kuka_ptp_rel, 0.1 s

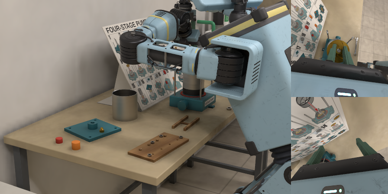R joints 139 56 -93 69 -84 108 -147, 554 -476 262, -1 0 -100, -35 -94 0, 101. L joints 123 11 -76 110 -89 61 13, 368 -154 251, 0 -67 -74, -100 0 1, 21. Torso joints 391. Base. Camera -400 1586 638, 48 -83 -30, -87 -50 0

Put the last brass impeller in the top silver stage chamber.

R: PTP_REL {A1 0.00, A2 -0.05, A3 0.00, A4 -0.01, A5 0.00, A6 0.01, A7 0.04}
L: PTP_REL {A1 -0.23, A2 -1.06, A3 -0.47, A4 -0.96, A5 -0.46, A6 -0.23, A7 -0.01}
L: GRIP(0.4)
